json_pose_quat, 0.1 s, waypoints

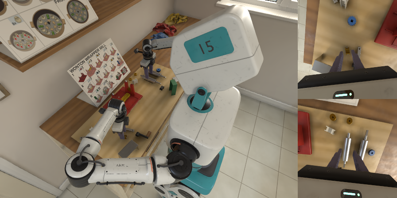R 514 -353 934, 0 -9 -100, -1 -100 9, 47. L 392 138 919, 0 0 -100, 43 -90 0, 34. Base. Camera 32 453 1773, 33 -55 -77, -86 -52 0
{"right": {"position": [0.514, -0.353, 0.934], "rotation": [0.047, 0.999, -0.003, 0.001], "gripper": 0.047}, "left": {"position": [0.392, 0.138, 0.919], "rotation": [0.002, -0.975, -0.223, -0.002], "gripper": 0.034}, "base": [0.000, 0.000, 0.000]}

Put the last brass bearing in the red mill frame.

{"right": {"rotation": [0.047, 0.999, 0.002, 0.002]}, "left": {"position": [0.392, 0.138, 0.909], "rotation": [0.006, -0.974, -0.227, -0.001]}}
